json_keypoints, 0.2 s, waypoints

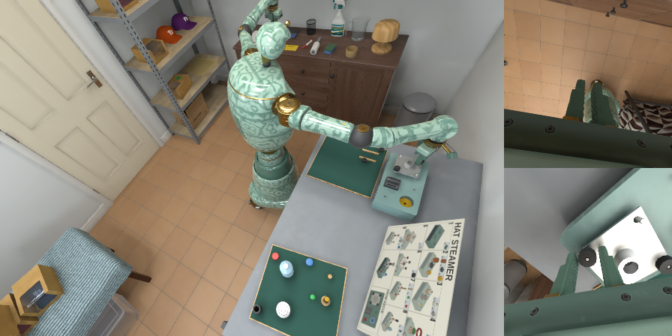R 520 -593 106, 0 -1 -100, -97 -24 0, 30. L 364 659 233, -1 0 -100, 62 -78 -1, 11. Base. Camera -218 -971 1072, 4 58 -81, 92 -33 -19
{"right": {"points": [520.3, -592.5, 226.5, 544.8, -587.3, 106.5, 496.1, -599.4, 106.5]}, "left": {"points": [365.1, 658.8, 353.3, 373.6, 647.3, 233.1, 354.4, 671.4, 233.4]}, "base": [0.0, 0.0, 0.000]}

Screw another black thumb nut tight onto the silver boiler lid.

{"right": {"points": [521.2, -592.6, 226.8, 531.6, -570.8, 106.6, 510.7, -616.4, 107.0]}, "left": {"points": [365.1, 658.7, 353.0, 373.2, 647.3, 232.8, 354.1, 671.4, 233.2]}, "base": [0.3, 0.2, -0.001]}
